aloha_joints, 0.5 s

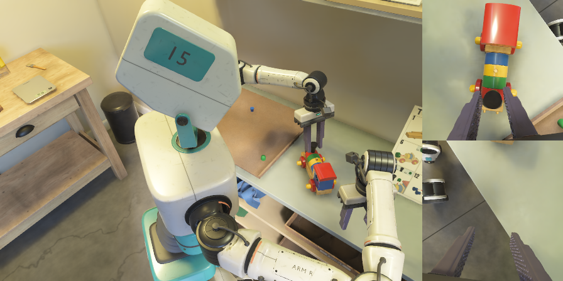R joints 92 50 -84 105 -87 97 -22, 449 -234 131, 0 0 -100, 98 -22 0, 60. L joints 85 28 -78 84 -89 91 -32, 516 90 109, 0 -17 -98, -100 -3 1, 36. Torso joints 315. Base. Camera -5 -581 987, 15 69 -70, 94 -32 -12
[1.485, 0.488, -1.369, 1.473, -1.562, 1.580, -0.565, 0.28, 1.610, 0.876, -1.463, 1.836, -1.512, 1.701, -0.385, 0.47, 0.315, 0.000, 0.000, 0.000]

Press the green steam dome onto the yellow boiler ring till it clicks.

[1.549, 0.510, -1.341, 1.500, -1.516, 1.658, -0.546, 0.36, 1.609, 0.875, -1.463, 1.837, -1.512, 1.700, -0.385, 0.47, 0.316, 0.000, 0.000, 0.000]
